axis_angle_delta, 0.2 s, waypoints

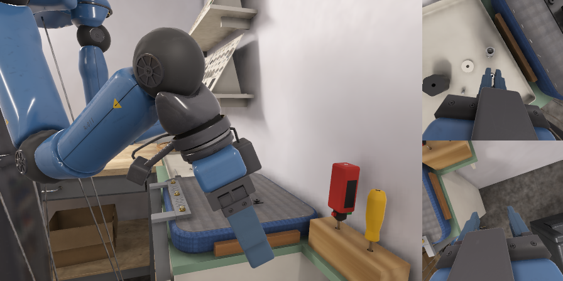R 548 -459 200, 42 5 -91, 10 -99 0, 64. L 462 339 75, 50 -26 -83, -43 -90 3, 10. Base. Camera 491 -733 368, 3 98 -17, 100 -3 1

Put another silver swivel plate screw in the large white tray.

right position: 0.0 0.0 0.0; rotation: -0.78 0.55 -0.28 0.1
left position: -0.7 3.5 -1.6; rotation: -0.03 -0.60 -0.80 5.6; gripper: 0.0
base: 0.0 0.0 0.0
